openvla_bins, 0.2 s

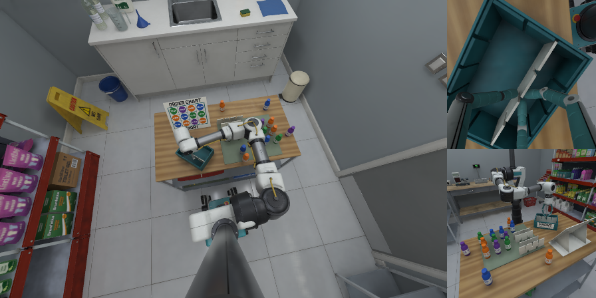R -218 40 1043, -2 37 93, -52 79 -32, 10, tips 0 -13 199, 9 6 199, -8 6 198. Base. Camera 1854, 0 -37 -93

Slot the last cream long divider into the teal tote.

132 116 111 128 128 128 36 128 128 128 128 128 128 126 128 129 128 128 128
